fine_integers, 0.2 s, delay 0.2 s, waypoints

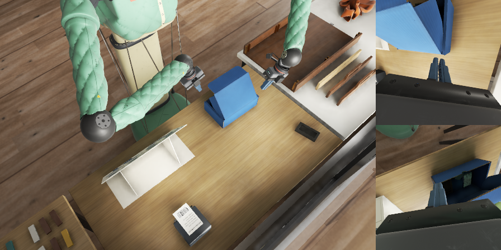R 429 67 152, 15 29 -95, 0 96 29, 0. L 619 332 153, -16 -42 -89, 18 88 -45, 4. Base. Camera 1162 -441 1333, -43 25 -87, 57 82 -5
42911,6665,15190,286,29568,4402,0,61898,33165,15301,-3181,-29278,6819,400,0,0,0

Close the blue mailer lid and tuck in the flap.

41749,15517,17217,-313,27853,1870,1,61664,24981,16949,-7179,-27670,6691,6566,3,-5,-6
